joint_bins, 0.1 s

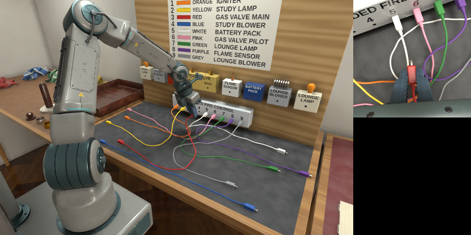R joints -43 36 -53 109 43 32 -18, 613 2 103, 35 -11 -93, -26 -97 2, 12. Torso joints 454. Base. Camera -131 -440 528, 72 52 -46, 57 -82 -3

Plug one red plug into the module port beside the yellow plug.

133 132 138 119 129 130 122 0 128 128 128 128
